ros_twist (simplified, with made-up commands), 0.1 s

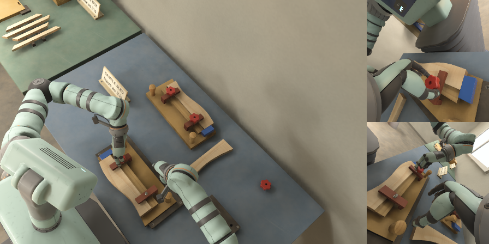R 403 -15 944, 0 1 -100, 13 99 1, 48, tips 13 -2 104, 12 80 105, 5 37 63. L 344 154 898, 0 1 -100, 52 85 1, 24, tips 13 -13 104, 13 -62 105, 5 -38 53. Base. Camera 122 -372 2066, 37 36 -86, 76 -65 5

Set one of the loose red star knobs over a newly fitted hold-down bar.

right_twist: {linear: {x: 0.216, y: -0.164, z: -0.003}, angular: {x: 0.00, y: 0.02, z: -1.00}}
right_gripper: {position: 0.041}
right_thumb: {thumb_x: 0.001, thumb_y: 0.016, thumb_z: 0.006}
right_index: {index_x: -0.003, index_y: -0.017, index_z: 0.003}
right_middle: {middle_x: 0.000, middle_y: 0.000, middle_z: 0.000}
left_twist: {linear: {x: -0.002, y: -0.001, z: 0.038}, angular: {x: 0.00, y: 0.00, z: 0.00}}
left_gripper: {position: 0.026}
left_thumb: {thumb_x: 0.001, thumb_y: 0.011, thumb_z: 0.001}
left_index: {index_x: 0.000, index_y: 0.000, index_z: 0.000}
left_middle: {middle_x: 0.000, middle_y: 0.000, middle_z: 0.000}
cmd_vel: {linear: {x: 0.000, y: 0.000}, angular: {z: 0.00}}
